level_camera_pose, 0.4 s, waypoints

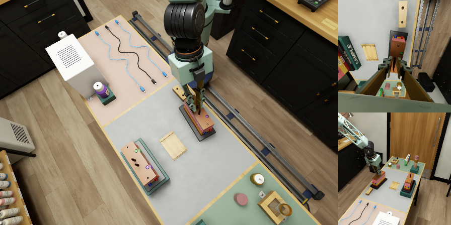R 73 655 300, 15 94 -29, 88 0 47, 17. Base. Camera 815, -5 93 38, 100 6 0
R518664325515594471588500547017 B500500500

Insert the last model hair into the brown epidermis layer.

R518645326516595472588500548058
